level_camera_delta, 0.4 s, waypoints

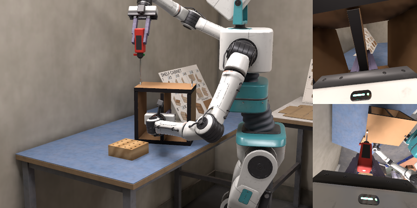R -76 153 2073, -11 87 -49, 97 -1 -23, 42. L 47 478 2078, 22 0 98, 98 0 -22, 18. Base. Camera 605, 0 21 98, 100 0 0

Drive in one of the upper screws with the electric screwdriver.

R500511500500500500491 L499500500500500500482 B500500500
